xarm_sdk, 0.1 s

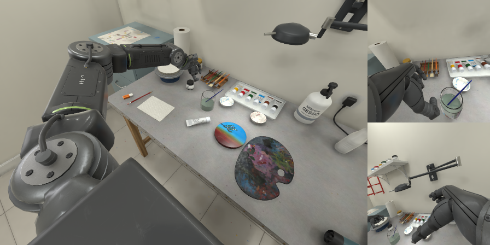R 551 -143 382, 14 89 -42, 96 -1 29, 81, tips 13 -10 103, 18 89 104, 3 90 105, -11 90 102, -24 88 86. L 648 404 188, 20 -45 -87, -92 -40 0, 29, tips 13 -10 91, 13 -68 91, 5 -36 62, -8 -34 55, -18 -32 50. Camera 112 50 620, 48 41 -78, 65 -76 0
right.set_servo_cartesian([550.9, -143.1, 381.8, 145.9, -59.2, 119.3])
right.set_gripper_position(850)
right.move_thumb(12.5, -10.3, 103.3)
right.move_index(17.8, 89.0, 104.3)
right.move_middle(3.3, 89.6, 105.3)
right.move_ring(-10.6, 89.9, 102.2)
right.move_little(-23.6, 87.8, 85.8)
left.set_servo_cartesian([647.5, 404.1, 188.4, 179.8, -29.4, -66.1])
left.set_gripper_position(304)
left.move_thumb(12.8, -10.5, 90.6)
left.move_index(13.0, -67.6, 90.9)
left.move_middle(5.2, -36.3, 62.3)
left.move_ring(-7.9, -33.9, 55.1)
left.move_little(-17.8, -32.4, 50.3)

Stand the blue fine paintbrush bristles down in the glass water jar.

right.set_servo_cartesian([551.1, -142.9, 381.7, 145.8, -59.2, 119.4])
left.set_servo_cartesian([645.0, 411.2, 195.2, 180.1, -28.8, -66.3])
left.move_thumb(12.7, -10.2, 90.4)
left.move_index(12.9, -67.6, 90.9)
left.move_middle(5.2, -36.3, 62.4)
left.move_ring(-7.9, -34.0, 55.0)
left.move_little(-17.5, -32.4, 49.5)
